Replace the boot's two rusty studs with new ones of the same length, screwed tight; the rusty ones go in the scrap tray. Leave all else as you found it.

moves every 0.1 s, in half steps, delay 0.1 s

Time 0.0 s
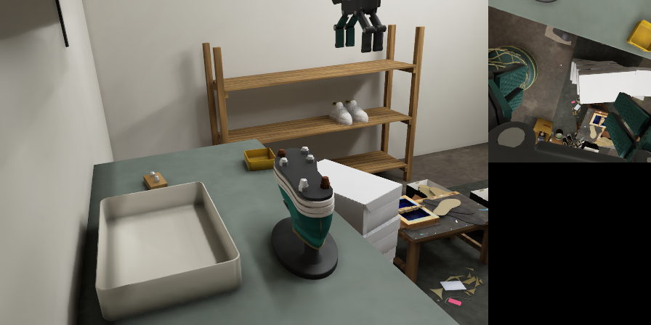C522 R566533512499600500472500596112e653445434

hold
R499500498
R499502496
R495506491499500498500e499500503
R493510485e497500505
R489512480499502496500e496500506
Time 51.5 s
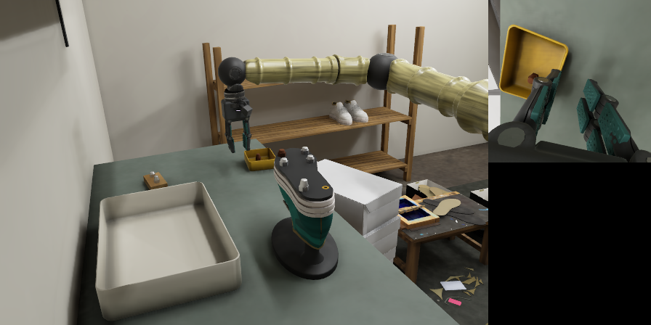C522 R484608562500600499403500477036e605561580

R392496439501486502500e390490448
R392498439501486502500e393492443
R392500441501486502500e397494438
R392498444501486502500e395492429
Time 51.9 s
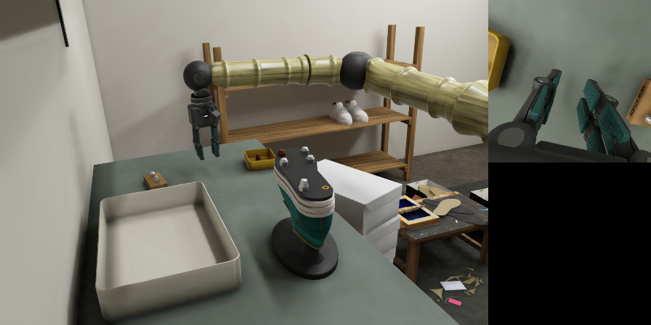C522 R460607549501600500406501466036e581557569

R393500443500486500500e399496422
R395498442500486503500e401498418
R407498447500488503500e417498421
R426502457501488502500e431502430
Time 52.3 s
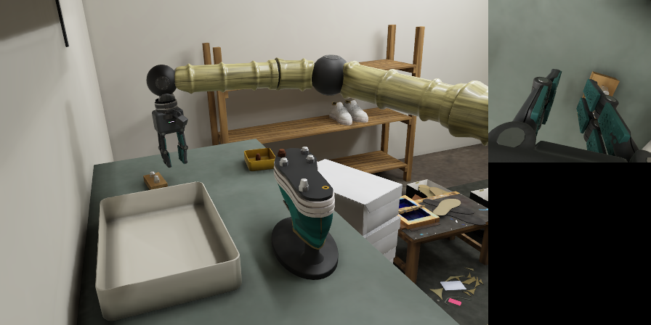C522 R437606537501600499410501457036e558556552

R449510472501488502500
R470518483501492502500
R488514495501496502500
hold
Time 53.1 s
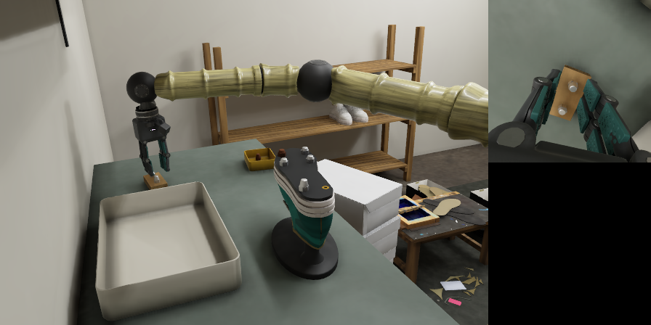C522 R427609532500600500413500451036e546557540

R493522498500512500500
R496524498500510500500
R499522498500506500500
R502518499
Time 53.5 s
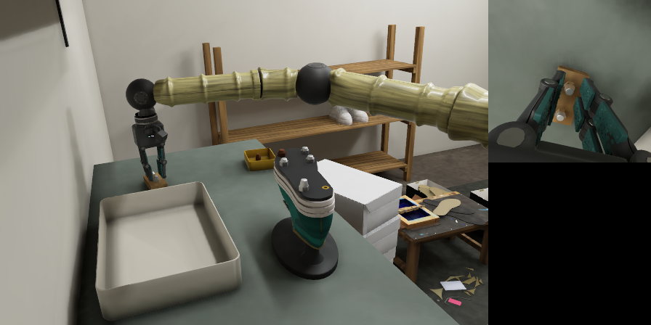C522 R425614532500600500409500458025e545559539

R502514499
R502510499
hold
R500500500
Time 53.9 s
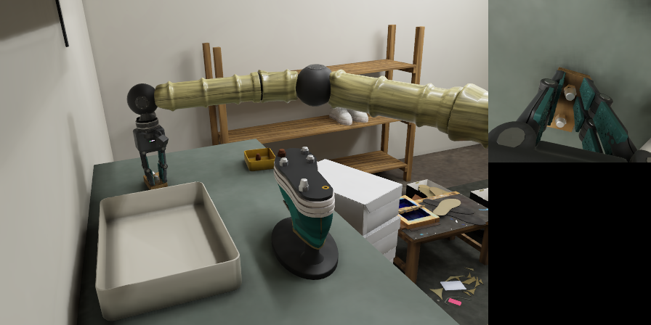C522 R425617532500600500409500458025e545560540

R500498500500500500485
hold
hold
hold
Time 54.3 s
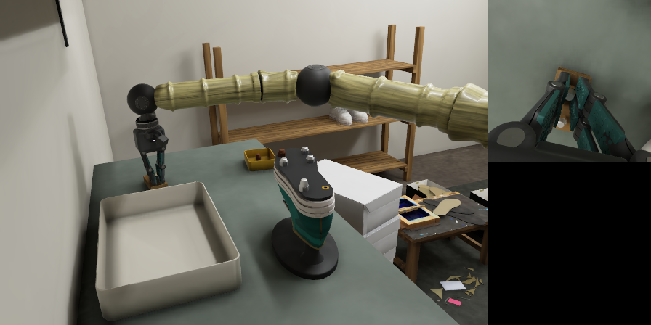C522 R425617532500600500409500458012e545560540

hold
R500500497501500502497
hold
R502498499
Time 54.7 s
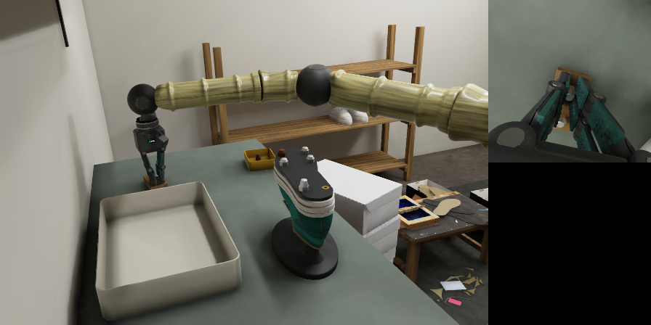C522 R425617532499600500409500458012e545560540

hold
hold
R500488497
R500476497e499496498
R503462495e500492500
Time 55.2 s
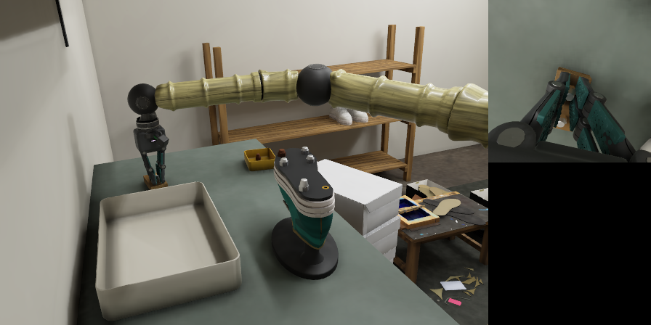C522 R425617532499600500409500458012e546560540

R509456492
R520454481500496500500
R532454466500492500500
R544460453500486500500
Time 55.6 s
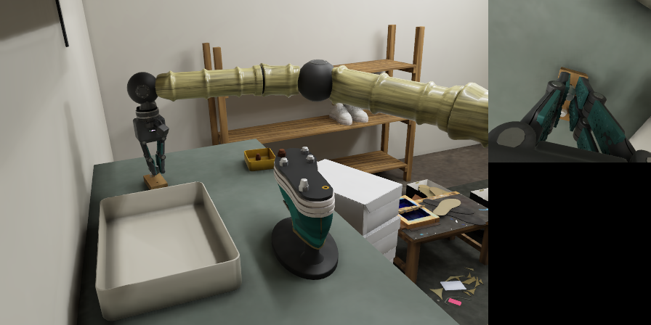C522 R428608530499600500410499457012e547556541

R555462444499480498500e532484533
R564464437500478497500e531490531
R569460430499478498500
R576458422499478498500
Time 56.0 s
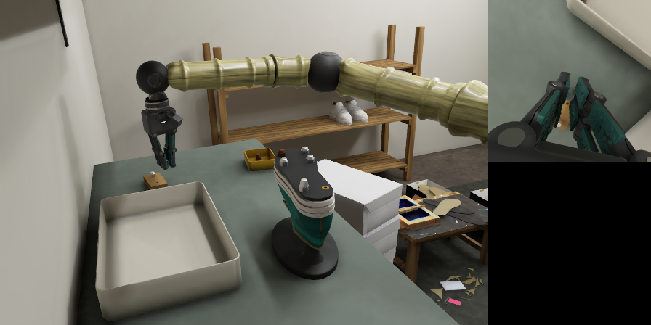C522 R439600518499600501416500445012e554552548

R580456418499478498500e530482524
R580456418499480498500e528484521
R577458418499480498500e519484513
R579454419500478497500e515484509
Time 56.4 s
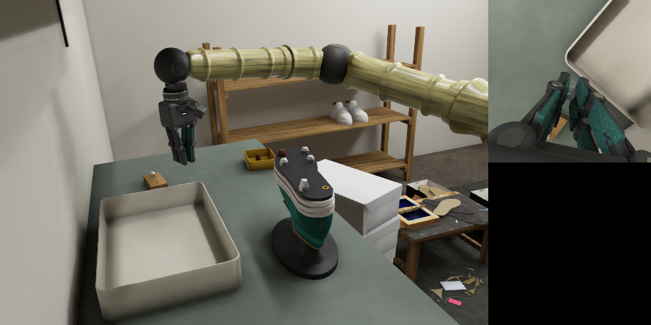C522 R455591500499600500426499433012e562548554

R580456418500478497500
R579456417499478498500
R577454418499478498500
R579456419499478498500e501480494
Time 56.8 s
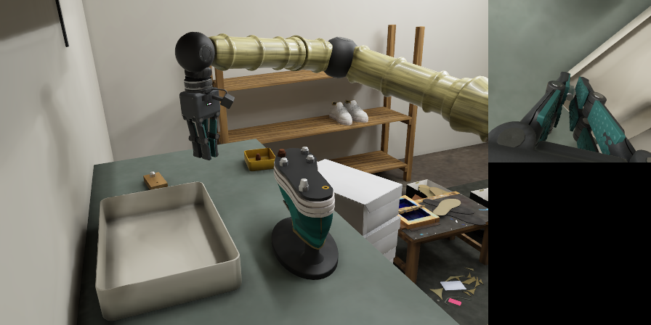C522 R472581483499600501438500422012e565543555

R577456418499478498500e495484491
R579458417497478497500e494476487
R579458417499478496500e492472484
R581462415500478497500e488472479
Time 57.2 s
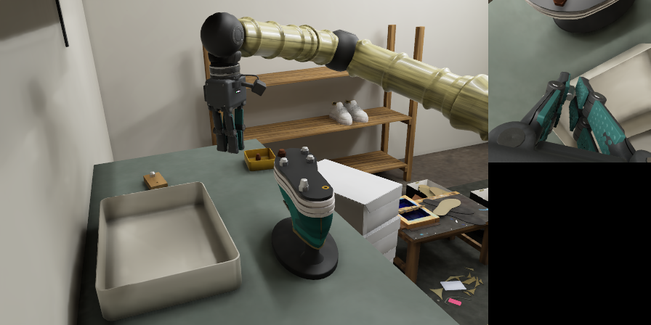C522 R488572465499600500451500413012e565538554

R582472414499478498500e487474477
R584486413499478498500e482480476
R584494413499478498500e476484471
R579500417499478498500e475484469
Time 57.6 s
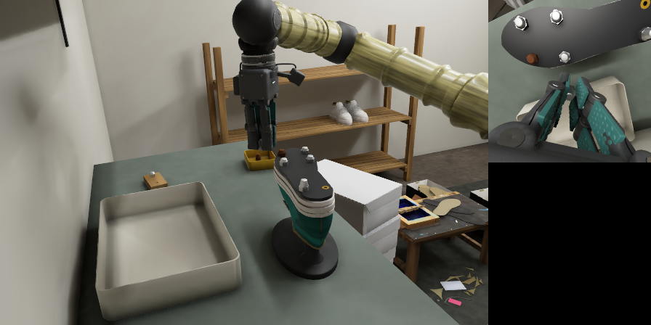C522 R506566447499600501466500406012e563533549

R574500420499478498500e474482465
R565500431499478498500e474486465
R557500440500480497500
R547502451499486498500
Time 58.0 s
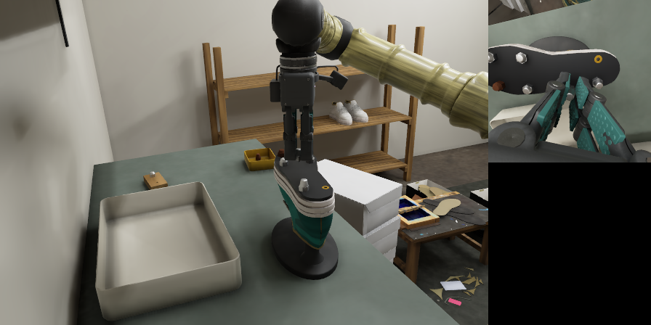C522 R521566430499600501482500402012e557529542

R538506458499490498500
R524512472
R513518484
hold
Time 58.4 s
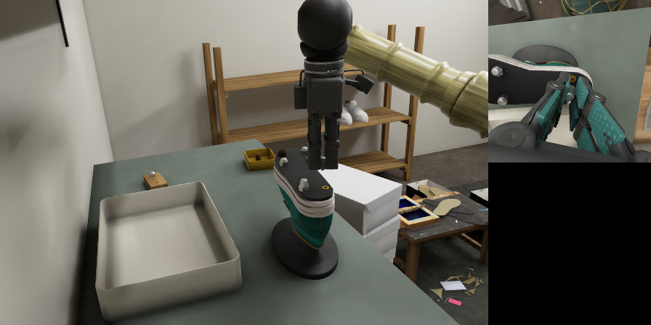C522 R529568421499600501490501401012e554526537

hold
hold
R502502499
R500508500
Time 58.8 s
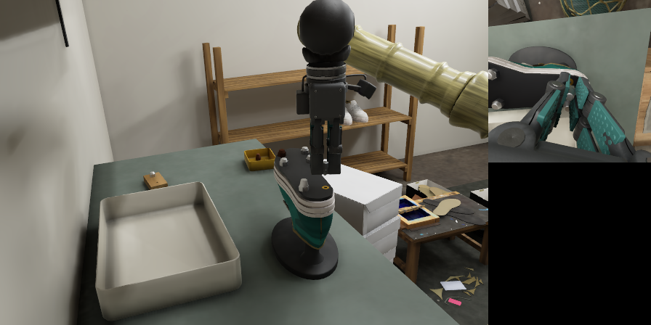C522 R530569420500600500490500401012e553527537

R500510500e496512501
R502510499
R502510499
R502512499
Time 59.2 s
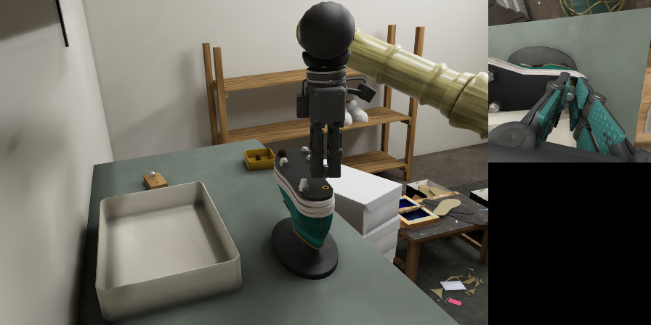C522 R530571420500600500490500401012e553528537

R500512500
R500510500
R500510500
R502510499
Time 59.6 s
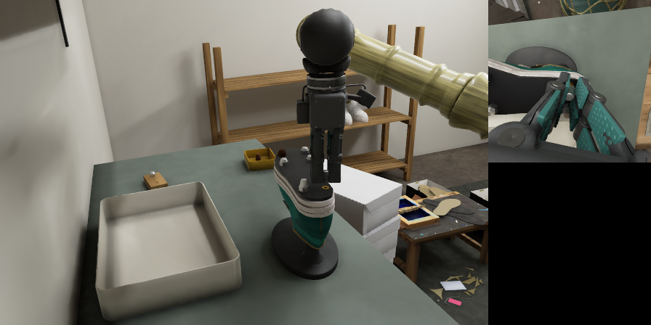C522 R530574420500600500490500401012e552529537

R500510500
R500510500
R500510500
R500500500
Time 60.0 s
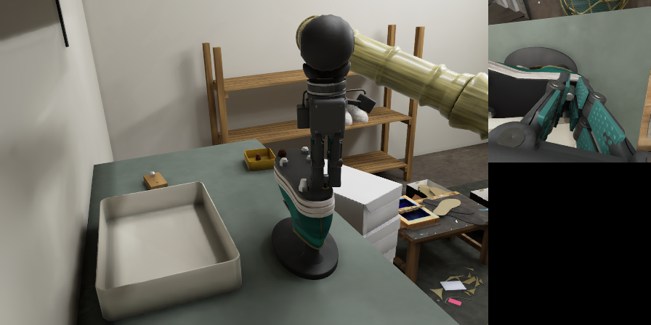C522 R530576421500600500490500401012e552530538

hold
hold
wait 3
R499500498498538501500
R499502498498578501500e514474501
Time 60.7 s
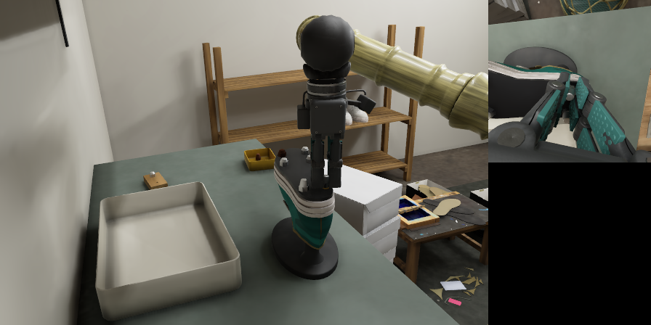C522 R530576421500600500486500401012e552530538

R499502498500598500500
R499502498500606500500e517464499
R499502498500610500500
R499502498500610500500e520460496
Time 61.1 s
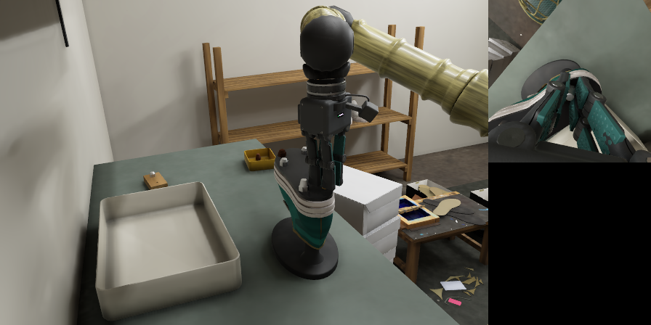C522 R530576421500600500423500436012e556523538

R499502498501608502500e519462495
R499502498501608502500
R499502498501610502500e524456491
R499502498501610502500
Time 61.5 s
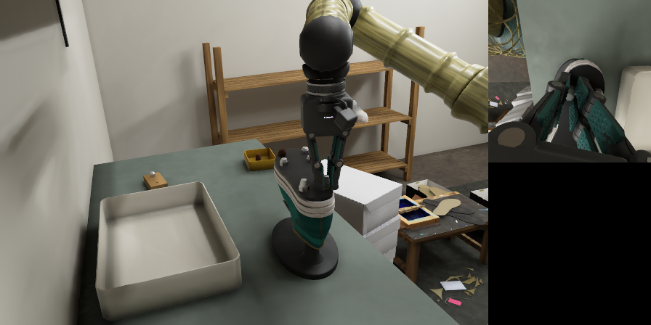C522 R530576421500600499401500513012e561514537

R499502498500610500500e524456488
R499502498500608500500e523456487
R499502498501608502500e524454485
R499502498501610502500
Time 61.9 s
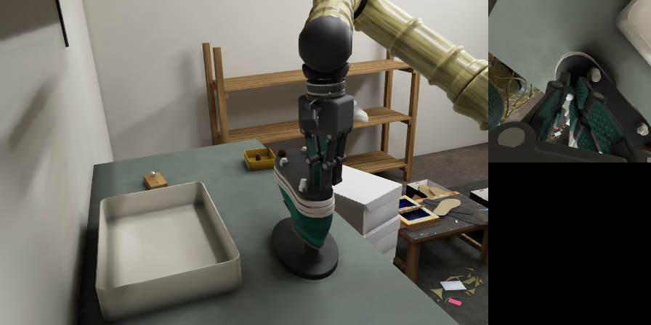C522 R530576421500600499442501581012e566504534

R499500498501610502500e529448479
R499500498501608502500
R499498498500608500500e532448473
R499498498500614500500e535446471
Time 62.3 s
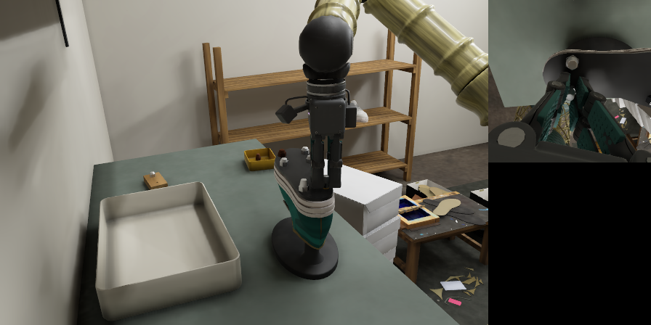C522 R530576420500600499520501598012e572493530

R499498498501614502500e537442467
R499496498501608502500
R499496498501588502500e534452466
R499496498501548502500
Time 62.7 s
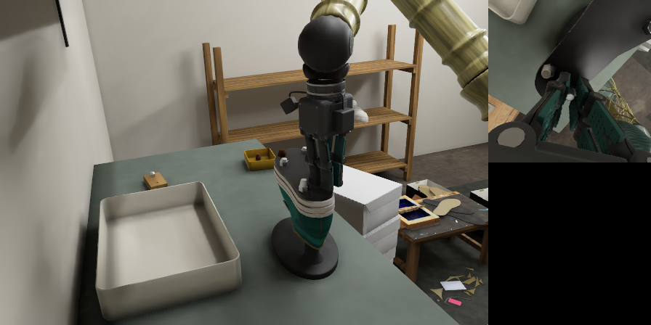C522 R530576420500600499585500552012e580481523

hold
R499496498500500500500
hold
R500500500500500500500
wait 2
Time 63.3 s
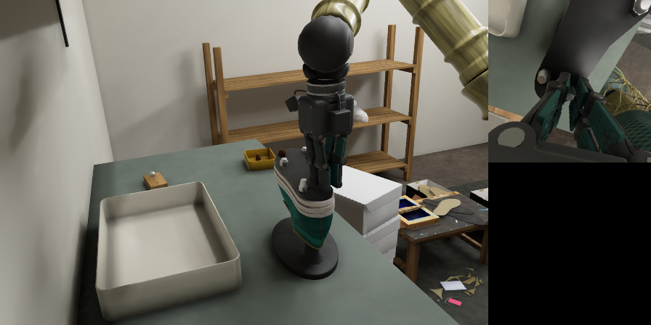C522 R530576420500600499592500540012e582478521

hold
R502500499500500500510
hold
hold
hold
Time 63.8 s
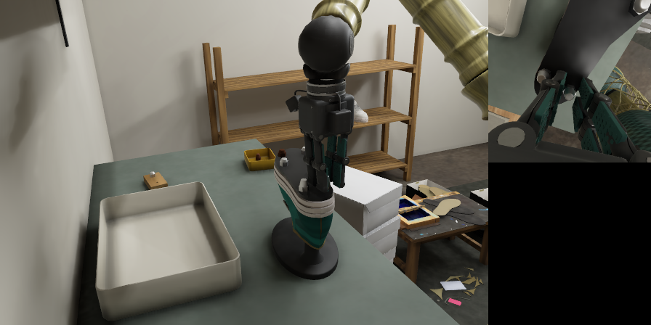C522 R530576420500600499591500540022e583478521

R499494498500496500500
R499478498500480500500
R500468500500460500500e497516518
R500476500500428500500e477536529
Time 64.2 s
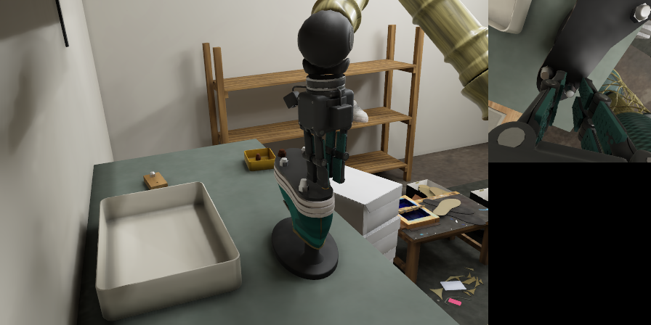C522 R530573420500600499587500550022e583478521

R498492501500400500500e461554535
R497502500500388500500e459558532
R500502500500386500500e460558527
R502500499500388500500e462556523
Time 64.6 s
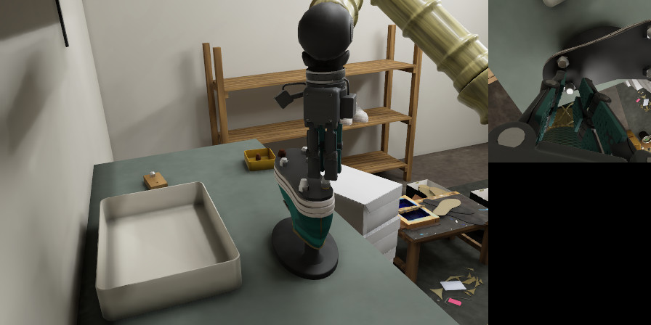C522 R530571421500600500531501595022e577488528

R502500499500390497500
R500502500500388497500e466552518
R500500497500388500500e466554518
R500500497500390500500
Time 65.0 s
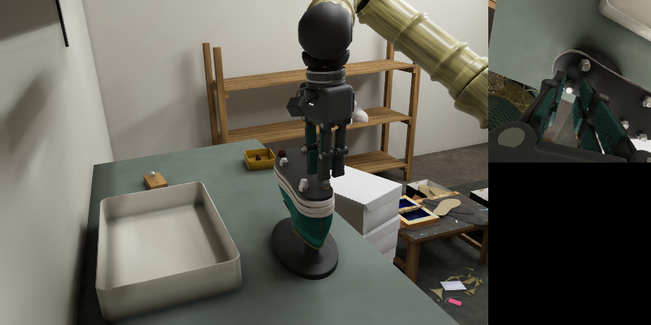C522 R530571420500600500450500586022e569499533

R500500500500390500500e470550511
R500500500499392498500
R500502500499392498500e474546509
R500500497500394500500e474544506
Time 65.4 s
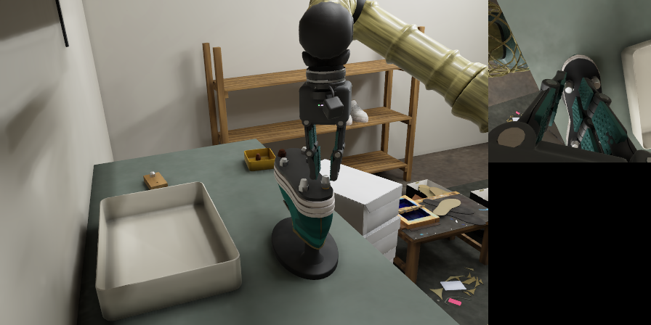C522 R530571421500600499402500522022e563510536

R500500497500394500500
R500500500500394500500e477542503
R500500500500394500500
R500502500500394500500e477544501
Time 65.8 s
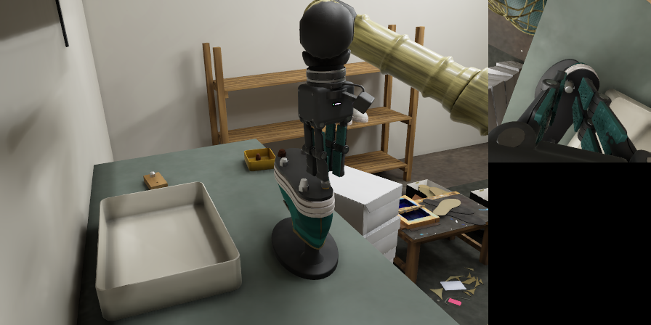C522 R530571420500600499416499445022e558519537

R502500499500394500500
R500502500502398499500e479540499
R500514497500424500500
R500528497500456500500
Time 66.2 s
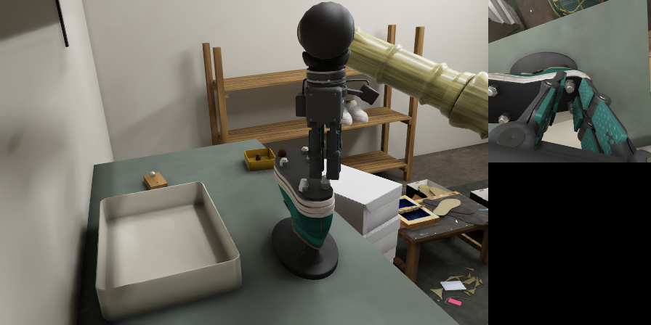C522 R530571421500600500477500403022e553528538

R500526500500480500500
R500516500500494500488
R500508500
hold
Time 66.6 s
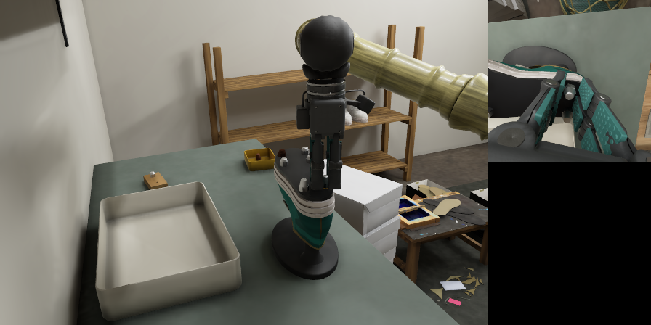C522 R530576420500600499491499400017e552532538

hold
R499500498500506500500
R499500498500536500497e502494499
R499500498500572500500
